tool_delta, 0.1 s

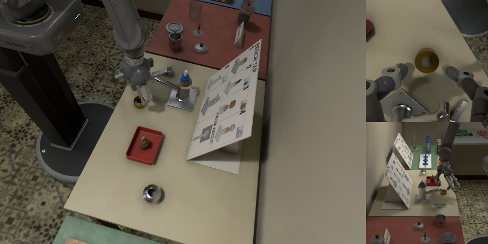R -114 719 585, 0 100 0, -56 0 83, 63, tips 0 -44 175, 30 124 157, 0 42 178, -30 124 157. Camera 786, 7 84 54, 100 -8 0

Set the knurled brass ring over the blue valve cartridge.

R500500507500500501501t500500500i500499501m500500500r500499501
